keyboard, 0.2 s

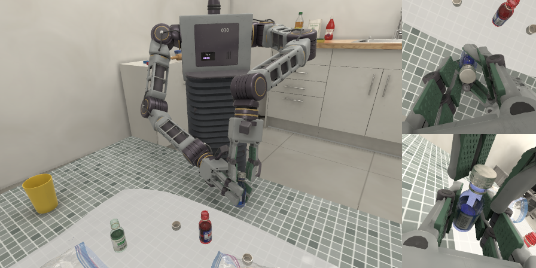R 96 412 512, 56 12 -82, -77 -31 -56, 30. L 99 356 529, -10 93 -36, -99 -14 -7, 36. Camera 488, -1 41 91, 100 3 0

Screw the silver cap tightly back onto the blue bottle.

R> x10 L> w1 i2 q16 j6
